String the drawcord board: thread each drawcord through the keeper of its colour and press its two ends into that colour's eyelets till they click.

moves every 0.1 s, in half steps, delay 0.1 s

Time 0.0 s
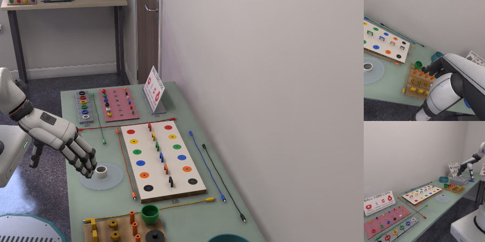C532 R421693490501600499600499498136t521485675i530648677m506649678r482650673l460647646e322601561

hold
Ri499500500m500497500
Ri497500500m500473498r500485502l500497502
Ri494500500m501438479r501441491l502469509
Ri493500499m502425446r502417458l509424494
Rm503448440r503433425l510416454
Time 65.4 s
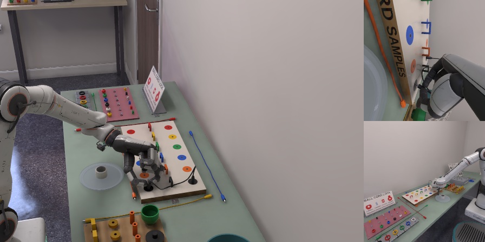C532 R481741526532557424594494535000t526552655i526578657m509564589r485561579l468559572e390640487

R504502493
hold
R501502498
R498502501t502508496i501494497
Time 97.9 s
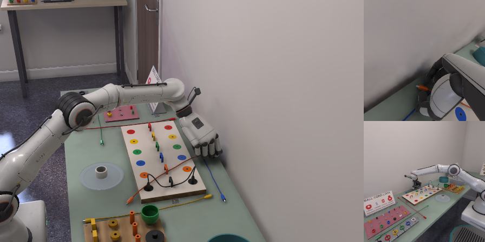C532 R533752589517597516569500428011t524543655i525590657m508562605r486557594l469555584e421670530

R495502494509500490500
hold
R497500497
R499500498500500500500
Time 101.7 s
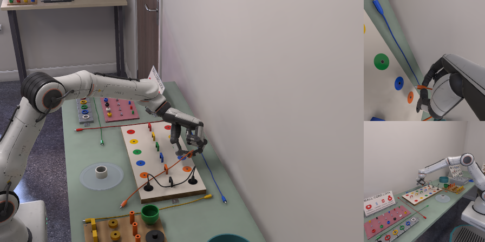C532 R517736560525572435595495531000t524552654i528578657m509564589r485561579l469559572e404650518

R477510472463482484500
R486512485480492492500
R496510493
hold
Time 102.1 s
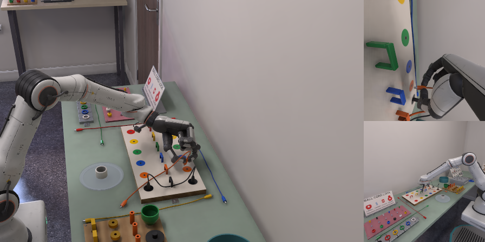C532 R514738555535558426592494540000t524552654i530578657m509564589r485561579l469559572e402649518

R499500498500500500500t503511496i499489494
Rt502506497i498493496
hold
Rt502507497
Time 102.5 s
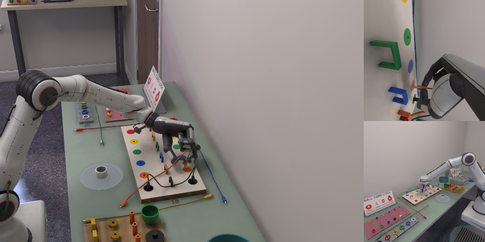C532 R514738555535558426592494540000t524551655i527578657m509564589r485561579l469559572e402649518

Ri501493496
hold
hold
hold
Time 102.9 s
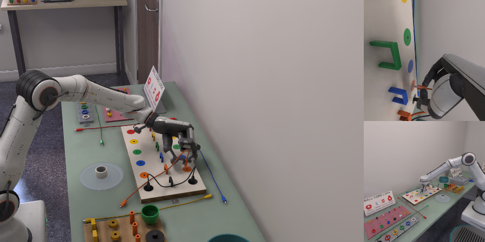C532 R514738555535558426592494540000t524551655i526578657m509564589r485561579l469559572e402649518

hold
hold
hold
hold
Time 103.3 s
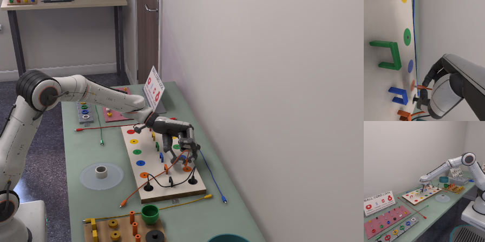C532 R514738555535558426592495540000t524551655i526578657m509564589r485561579l469559572e402649518

hold
hold
hold
hold
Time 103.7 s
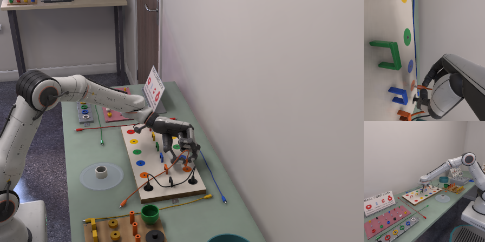C532 R514738555535558426592494540000t524551655i526578657m509564589r485561579l469559572e402649518

hold
hold
hold
hold
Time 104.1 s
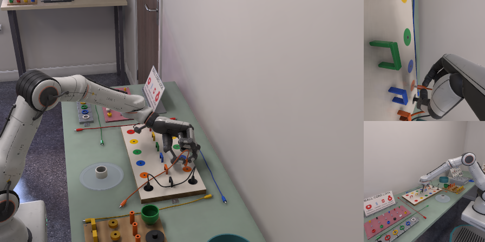C532 R514738555535558426592494540000t524551655i526578657m509564589r485561579l469559572e402649518

hold
R501500498
R502502499
R505504497
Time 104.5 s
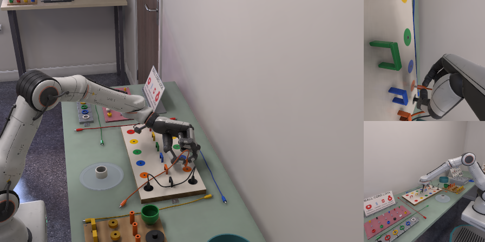C532 R515739555535558426592495540000t524551655i526578657m509564589r485561579l469559572e402650519

R506504495
R504504493
R504502493
R504500495
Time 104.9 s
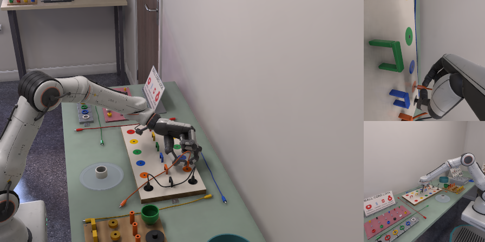C532 R516740555535558426592495540000t524551655i526578657m509564589r485561579l469559572e403650519

R504500495
R502502494t501508497
R502504492t501509496i501492496
Rt502511495i501491495
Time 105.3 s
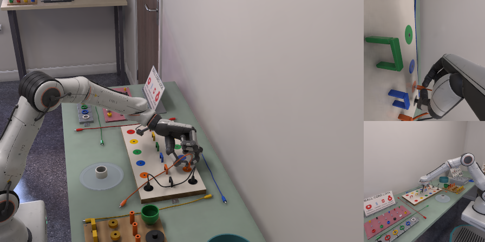C532 R517740554535558426592495540000t523551655i526577656m509564589r485561579l469559572e404650519

Rt503512494i502490494
R496502499t503514494i502489494
R495502503t503515493i502487493
R495502503
